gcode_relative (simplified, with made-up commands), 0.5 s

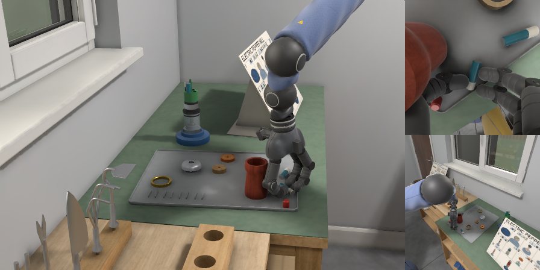R 309 -677 10, -12 1 -99, -97 -19 12, 12, tips 0 -17 158, 15 18 160, -15 17 160. Base. Camera 1051 274 647, -43 -82 -37, -88 48 -3

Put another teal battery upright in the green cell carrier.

G91 G1 X0.0 Y0.0 Z0.0 A0.0 B0.0 C0.0 S8.9
M100 (thumb) 0.0 1.3 -0.6
M100 (index) 0.0 -1.1 0.3
M100 (middle) 0.0 -0.1 0.1
